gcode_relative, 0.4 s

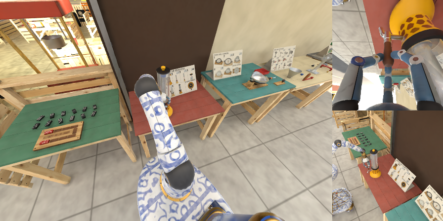R 541 -300 205, -10 -43 -90, 70 -67 24, 22, tips 0 -18 146, 20 5 145, -15 10 145. Base. Camera 3 104 873, 54 -40 -74, -60 -80 0

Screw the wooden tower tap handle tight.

G91 G1 X0.0 Y0.0 Z0.0 A0.0 B0.0 C0.0 S26.3
M100 (thumb) -0.5 -15.3 6.7
M100 (index) 20.7 3.1 8.7
M100 (middle) -14.6 10.9 8.3
